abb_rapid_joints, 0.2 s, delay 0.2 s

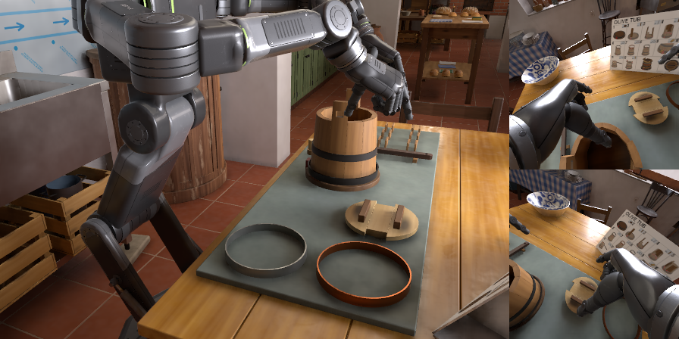R joints 80 37 -82 102 -121 58 -110, 525 -43 1066, -5 37 -93, 99 13 0, 72, tips 15 -12 123, 15 106 123, 6 43 74, -10 40 66, -22 39 59. L joints 86 57 -91 115 56 -56 83, 497 169 1065, 4 -38 -93, -99 -13 1, 72, tips 16 12 123, 16 -106 124, 6 -43 74, -10 -40 66, -21 -39 60. Torso joints 391. Base. Camera 634 -893 1315, -38 83 -41, 91 40 -2
T_ROB_R: MoveAbsJ [80.1,37.2,-82.2,101.7,-121.0,57.5,-109.9], vmax, fine, tool0;
T_ROB_R: g_MoveTo 71.8;
T_ROB_R: Set_thumb [15.3,-12.2,123.0];
T_ROB_R: Set_index [15.3,106.0,123.5];
T_ROB_R: Set_middle [6.2,43.2,74.1];
T_ROB_R: Set_ring [-10.1,40.1,65.7];
T_ROB_R: Set_little [-21.7,38.8,59.4];
T_ROB_L: MoveAbsJ [85.9,56.9,-90.7,115.0,55.9,-56.1,83.2], vmax, fine, tool0;
T_ROB_L: g_MoveTo 71.7;
T_ROB_L: Set_thumb [15.6,12.2,123.0];
T_ROB_L: Set_index [15.6,-105.6,123.7];
T_ROB_L: Set_middle [6.2,-43.4,73.9];
T_ROB_L: Set_ring [-9.9,-40.0,66.3];
T_ROB_L: Set_little [-21.1,-39.1,59.8];
Set_torso [390.6];
Set_base [0.0,0.0,0.0];

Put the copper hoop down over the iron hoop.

T_ROB_R: MoveAbsJ [75.8,46.2,-82.5,103.2,-122.1,52.2,-112.0], vmax, fine, tool0;
T_ROB_R: g_MoveTo 71.9;
T_ROB_R: Set_thumb [14.9,-12.4,122.3];
T_ROB_R: Set_index [15.7,106.5,123.7];
T_ROB_R: Set_middle [6.2,43.2,74.2];
T_ROB_R: Set_ring [-10.1,40.1,65.8];
T_ROB_R: Set_little [-21.2,39.0,59.1];
T_ROB_L: MoveAbsJ [82.8,43.8,-91.8,107.2,50.9,-55.5,87.0], vmax, fine, tool0;
T_ROB_L: g_MoveTo 71.6;
T_ROB_L: Set_thumb [15.7,12.6,122.8];
T_ROB_L: Set_index [15.3,-106.2,123.8];
T_ROB_L: Set_middle [6.3,-43.5,73.7];
T_ROB_L: Set_little [-21.6,-39.2,59.4];
Set_torso [389.7];
Set_base [-0.1,0.1,0.0];
